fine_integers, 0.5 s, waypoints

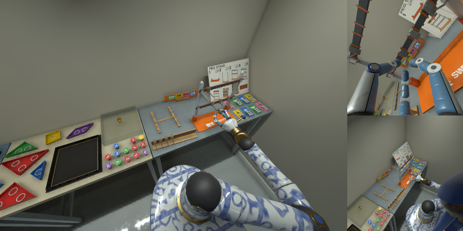R 419 -360 147, 100 0 0, 0 1 -100, 22, tips 0 -19 146, 16 9 147, -16 9 146. Base. Head -22 48. Camera 13 121 738, 62 -25 -74, -38 -93 0
41909,-35966,14669,-12011,12087,-12035,2173,0,-1883,14625,1641,926,14678,-1646,931,14622,0,0,0,-3845,8389

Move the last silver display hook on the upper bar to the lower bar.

41069,-32100,22949,-11922,11885,-12116,2152,0,-1897,14598,1608,972,14609,-1582,906,14618,-7,0,1,-3841,8388
